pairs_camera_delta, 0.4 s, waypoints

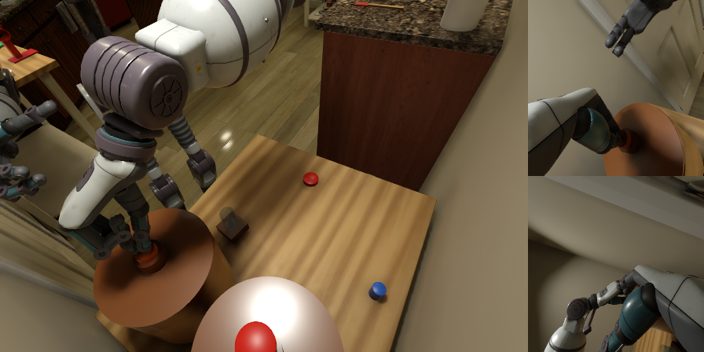R -372 -59 435, 94 -30 -17, 17 84 -51, 119, tips 21 -14 152, 30 130 154, 6 130 155. L -202 108 420, 22 77 60, 87 -44 24, 0, tips 19 -49 153, 26 -62 154, 8 -54 83. Base. Camera 628, -11 -63 -77

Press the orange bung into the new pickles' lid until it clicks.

R: position x=+1 y=+0 z=-4 rotation rx=-0.2 ry=+0.2 rz=-0.1 thumb thumb_x=+0 thumb_y=+0 thumb_z=+0 index index_x=+0 index_y=+0 index_z=+0 | L: position x=+1 y=-6 z=-9 rotation rx=+0.3 ry=+0.4 rz=-0.2 grip=+35 thumb thumb_x=+3 thumb_y=+30 thumb_z=+0 index index_x=-4 index_y=-36 index_z=+1 middle middle_x=+0 middle_y=+0 middle_z=+9 | base forward=+0 left=+0 turn_left=+0.0
